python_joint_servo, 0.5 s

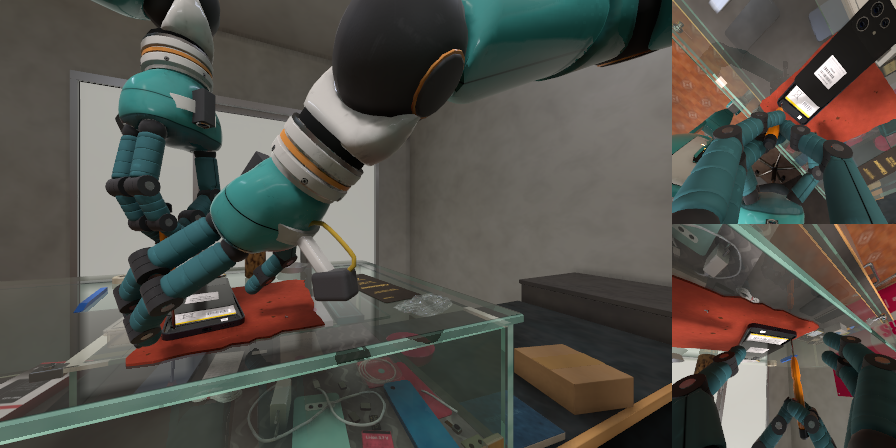R joints 114 59 -100 134 47 -47 -6, 429 -7 46, 56 46 -69, -63 77 0, 85, tips 0 -51 145, 12 51 147, -12 51 147. L joints 115 40 -82 83 -68 92 25, 461 27 107, 0 1 -100, 74 -68 -1, 0, tips 0 3 144, 12 -7 146, -12 -4 145. Torso joints 484. Base. Head -22 0. Camera 191 -34 114, 92 -38 0, -38 -92 0
right.servo_j([1.998, 1.031, -1.742, 2.342, 0.823, -0.828, -0.098])
right.gripper.move(0.085)
right.move_thumb(0.000, -0.051, 0.145)
right.move_index(0.012, 0.051, 0.147)
right.move_middle(-0.012, 0.051, 0.147)
left.servo_j([2.011, 0.700, -1.425, 1.454, -1.186, 1.600, 0.430])
left.gripper.move(0.000)
left.move_thumb(0.000, 0.003, 0.144)
left.move_index(0.012, -0.007, 0.146)
left.move_middle(-0.012, -0.004, 0.145)
torso.move(0.484)
base.move(0.000, 0.000, 0.000)
head.move(-0.391, 0.001)

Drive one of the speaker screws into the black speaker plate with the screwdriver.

right.servo_j([2.002, 1.035, -1.740, 2.345, 0.825, -0.829, -0.098])
right.move_thumb(0.000, -0.052, 0.146)
left.servo_j([1.955, 0.690, -1.329, 1.466, -1.247, 1.658, -0.588])
left.move_thumb(0.000, 0.000, 0.142)
left.move_index(0.012, -0.003, 0.144)
left.move_middle(-0.012, -0.004, 0.144)
